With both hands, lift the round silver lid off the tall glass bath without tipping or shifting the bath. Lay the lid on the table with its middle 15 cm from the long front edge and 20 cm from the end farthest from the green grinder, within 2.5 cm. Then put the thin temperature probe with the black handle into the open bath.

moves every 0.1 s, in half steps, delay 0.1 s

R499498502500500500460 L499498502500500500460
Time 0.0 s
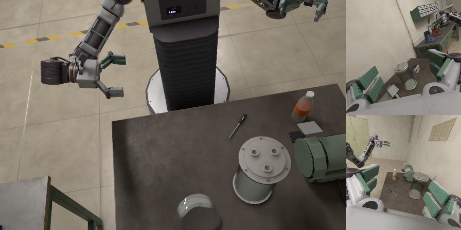C559 R437686399598518502499514401112e370744471 L591685456445508417418513556112e607762560

R510502498496502503460 L497502492500500496460
R528508490490504506460 L493510474500502491460
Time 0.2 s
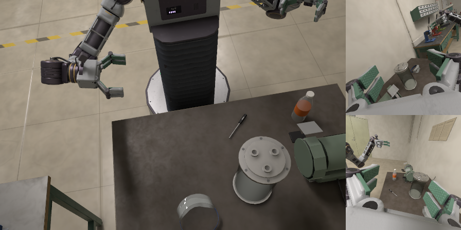C559 R437686398598518501499514401109e370744471 L591685456445509417418514556105e607762560

R550518481484506510460 L492518451499502484460
R569528470478508513460 L488526431499502475460
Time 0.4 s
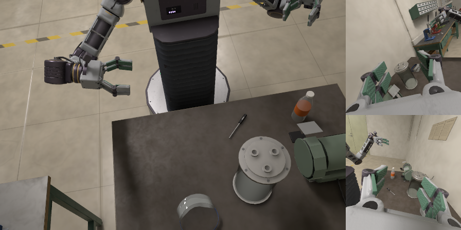C559 R441688397598521499497509400074e370744470 L590687452444511418420517557067e609761559

R581532465474510516460 L486532418499504470460
R586534463470510519460 L483534410499504468460
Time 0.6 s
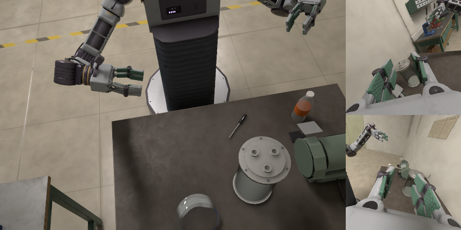C559 R450692393596526494493500400041e372744468 L588690443445517419423526558038e613757557

R590536461469510520469 L482536408499506466471
R592536462468510522500e538496470 L480536407499506466500
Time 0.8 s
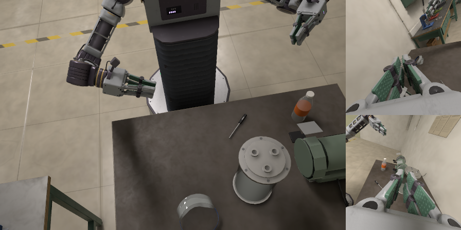C559 R460696388594532487490489401007e375744466 L587694433445524420428535560000e618751554

R580532467472508519500 L484532418499506470500
R563524474478506516500 L488524435498504477500
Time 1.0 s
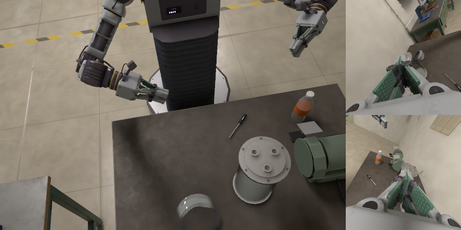C559 R467699385591536482489480403000e379744463 L585698425446529421433541561000e624742550

R552518477482504513500 L489518447498504481500
R548518480484504514500 L487518451500504482500
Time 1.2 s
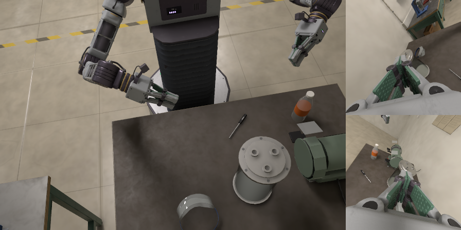C559 R475702382589540477489471405000e382743460 L584701417447534422438547563000e628735546

R543516482485504512500 L491516457499504484500
R538514483487504512500 L495514461498504486500e503482459
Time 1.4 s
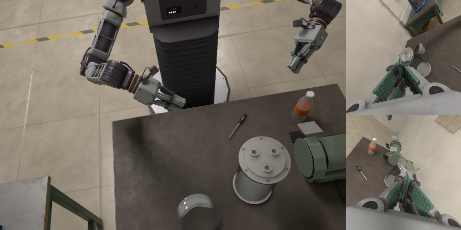C559 R482705379585544473490463408000e385742458 L582704410448539424444552565000e631728543

R534514486488504510500 L494512463500504487500e492512446
R534514486488504510500 L492510462500504487500e484528438
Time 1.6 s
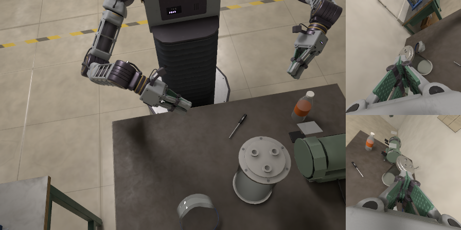C559 R486706377583547470490459409000e387741456 L582706405449541425448555565000e632725539

R540516482487502512500 L488514458499504484500e476538429
R555520476485502517500 L486518444498506481500e462544411
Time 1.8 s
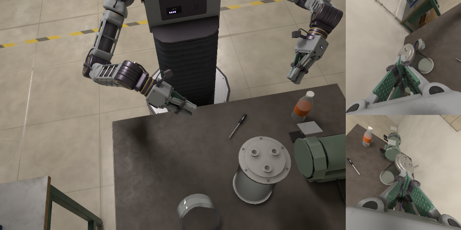C559 R489708375582548467491456411000e389741455 L582707402450544425451556566000e630728533

R564524472481504519500 L485524432500510478500e460530403
R573528468479504523500 L484528422502512474500e462510402
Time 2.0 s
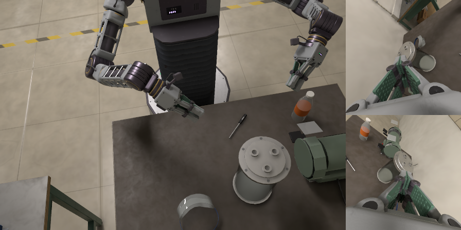C559 R497711372577552463494448415000e393739453 L580710394451548427459561568000e627733524

R579532464478502525500 L480530416501512471500
R581530465478502525500 L480530416500512473500
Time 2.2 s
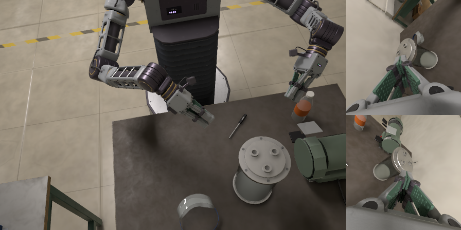C559 R504714369573555460497443418000e398737450 L579713387452552430466563570000e623734514

R575528467480502526500 L483528419499512475500
R562522476484502523500 L486522435500510478500
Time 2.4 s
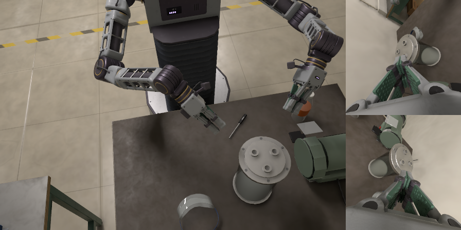C559 R515719363566559454504436423000e406734446 L577718375454559433479566572000e618733504

R545516483487502516500 L490516454502508483500
R525506490491502509500 L493506474500504491500
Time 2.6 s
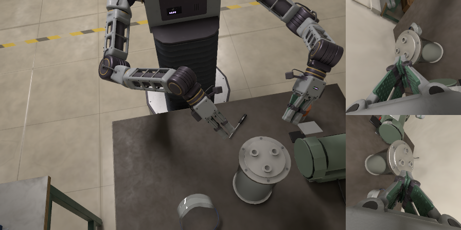C559 R522722360561562450509432427000e412730444 L575721368456563436487566574000e614731496

R507500499
hold
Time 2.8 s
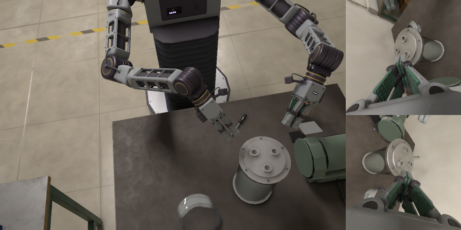C559 R524722359559562449510431429000e415729443 L575722366457564436489567574000e612730493

L498496504
hold
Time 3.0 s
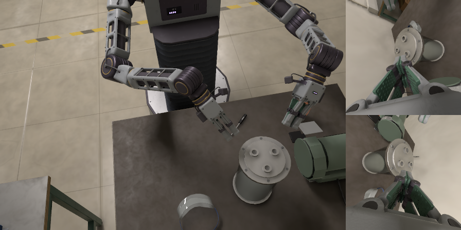C559 R524722360559562448510430429000e415729443 L575722366457564436489567574000e612730493

hold
hold
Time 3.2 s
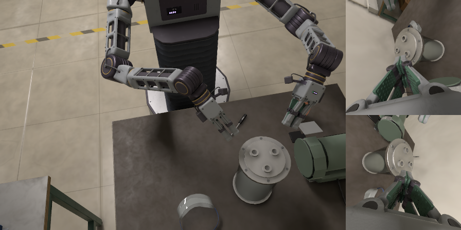C559 R524722360559562448510430429000e415729443 L575722366457564436489567574000e612730493

R496494503 L496494503
hold
hold
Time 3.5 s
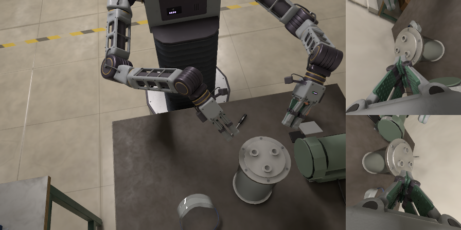C559 R524722360559562448510431429000e415729443 L575722366457564436489567574000e612730493

hold
R496502494500504504500 L502502496500496496500
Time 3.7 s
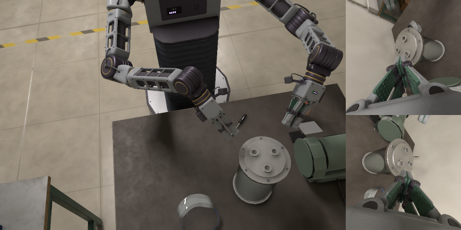C559 R524722360559562448510431429000e415729443 L575722366457564436489567574000e612730493

R492506485500508509500 L510508489501492489500
R490510475498512513500 L516514481501488485500
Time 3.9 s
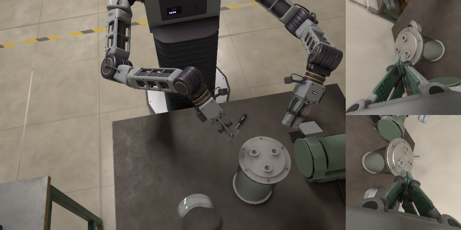C559 R524722359559562448510431429000e416729443 L575722366457564436489567574000e612730492

R491514469496516516500 L520518474503484481500
R491518464496520521500 L521526468502480479500
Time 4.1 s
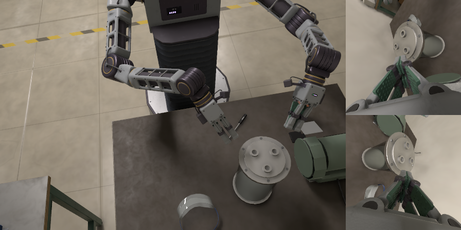C559 R523724356553565445510431428000e417727442 L577724363465567434490567573000e612729491

R489522461497522523500e548474493 L524528467503478477500
R490524463497522523500e554478496 L523532469504478475500
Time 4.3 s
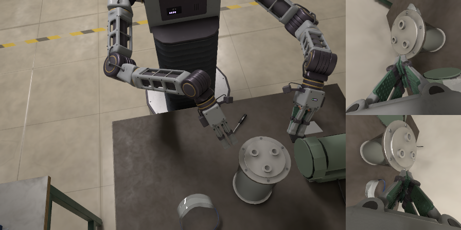C559 R522727352543568441510431429000e421724441 L580727360475570433490567574000e611727489

R492528467495522522500e553478498 L520532470502478474500
R494532472495520522500e547468497 L513538475503480477500
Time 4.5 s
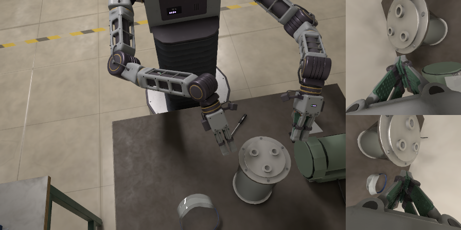C559 R522730347532571437511431428000e426722441 L583731356487573433490567574000e609726487

R495536479496518521500e542464497 L508540480501484480500
R497536485496512512500e529472497 L503544486499490488500
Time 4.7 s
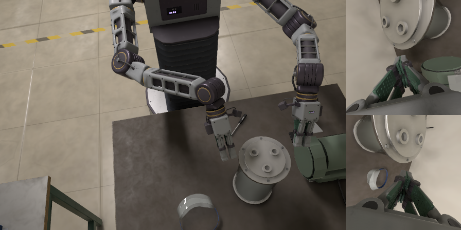C559 R521734344521572434511431428000e430718441 L585736353498574433490567574000e607726484

R502538492e516488499 L497542489
R506530496e517500502 L490532493
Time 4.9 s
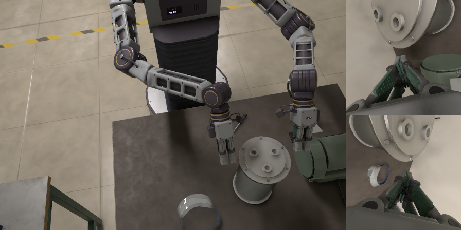C559 R521738342514572432511431429000e433715440 L585741351505574433491567574000e605727484

R511518501e521500502 L485516494
R512506504e523500503 L482506500
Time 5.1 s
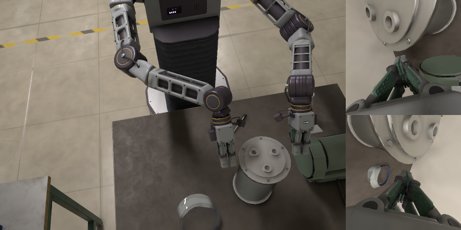C559 R522742341514572432511431429000e434715440 L585745350505574433490567574000e604728483

R513498505 L481498502
R519496507 L478496500
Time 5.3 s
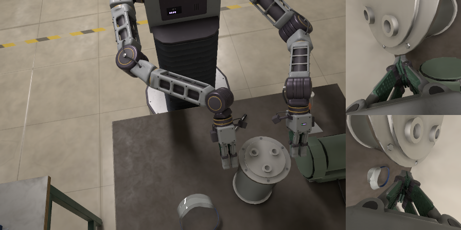C559 R523743341514572432511431429000e435715441 L583746349505574433490567574000e604729483

R521496506 L474496498
R526496507 L470496498
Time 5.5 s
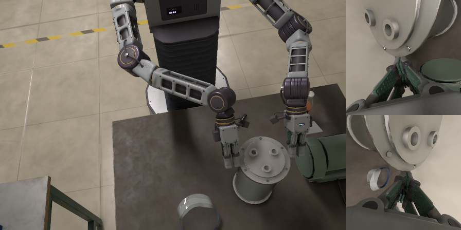C559 R526743341514572432511431429000e437715441 L582746349506574433490567573000e603729482

R531496509 L461496498
R532492512 L461492498
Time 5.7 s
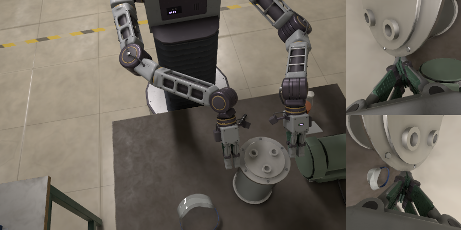C559 R526743340512572432511431429000e439714441 L582746349507574433490567573000e603729482

R533486515 L461486498
R533474515 L461474498
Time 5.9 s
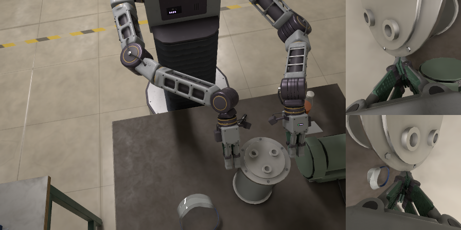C559 R526743340511572432511431429000e440714441 L582746349509574434489567573000e602728481

R532462516 L460462500
R531456518 L459458501
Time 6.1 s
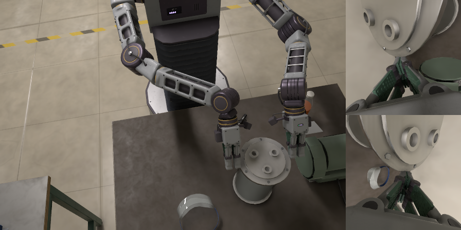C559 R526743340510573432511431428000e440713441 L582745348510575434489566574000e602728481

R530460520 L461462502
R531472518 L462472501
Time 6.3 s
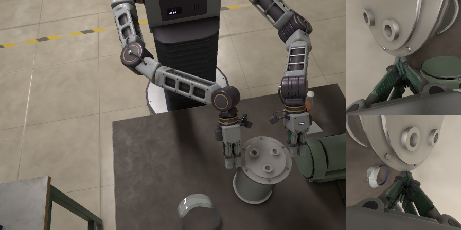C559 R526740340510573432511431428000e440711441 L582743348510575434489567574000e602727481

R532482516
hold
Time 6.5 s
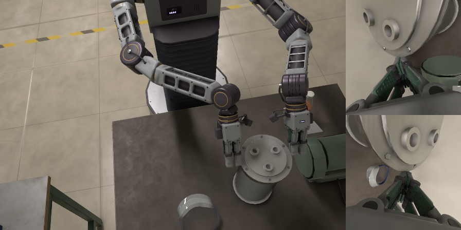C559 R526738340510572432511431428000e440710441 L581740349510575434490567574000e602726480

hold
R528486519 L456486502
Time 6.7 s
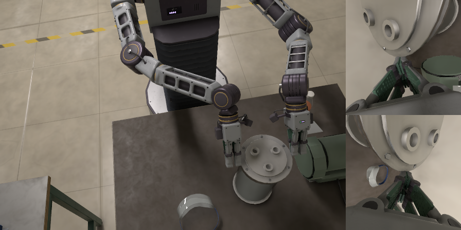C559 R526738340510573432511431428000e440710441 L582740348510575434490567574000e602726480

R525484522 L453486505
R521486524 L449488508
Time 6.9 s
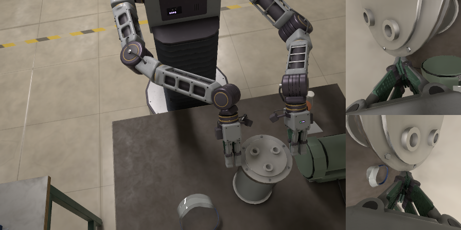C559 R526738340510572432511431428000e440711441 L581740349510575434489567574000e602726480

R518486527 L444488509
R512488529 L438488511e482514491
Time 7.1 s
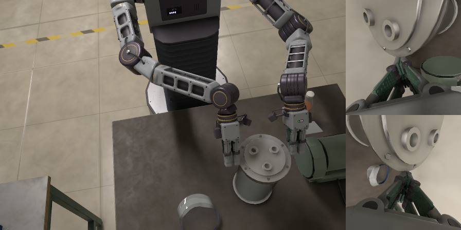C559 R524737341510572432511431428000e438711440 L580740349510575434489567574000e602726480

R507488530 L435488514
R501488532 L428488517
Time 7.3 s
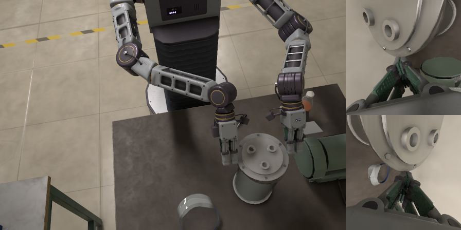C559 R522737342509572432511431429000e435712440 L578740351510575434489567574000e602727481

R498488535 L423488519
R492486538 L418488523
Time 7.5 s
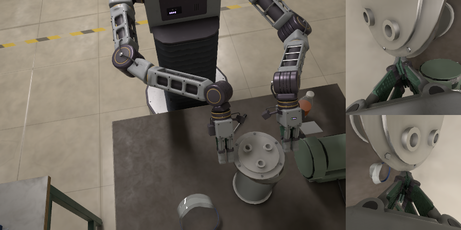C559 R519738344510572432511431429000e431713440 L575740352510574434489567574000e602728481

R488486541 L415488526
R484488544 L409488528
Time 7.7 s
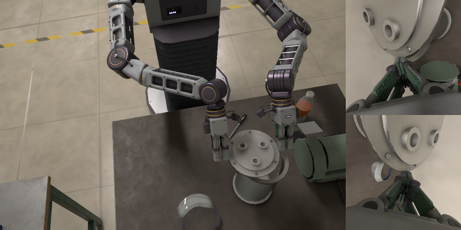C559 R516738345509572432511431429000e425714439 L572740354510574434489567574000e602729481

R482490545 L408490530
R480490544 L406490530
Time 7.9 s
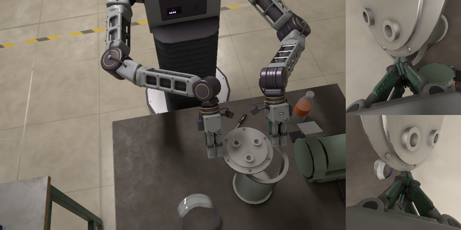C559 R509737349509572431511431429000e418716439 L565740357511574434489567574000e601729481

R480488544e460520509 L406490530
R481490542 L408488531
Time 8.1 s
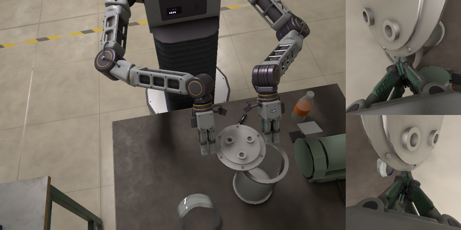C559 R504737352509572431511431429000e412717440 L560740360511574434489567574000e601730481

R483490543 L408488531
R482490545 L408490531
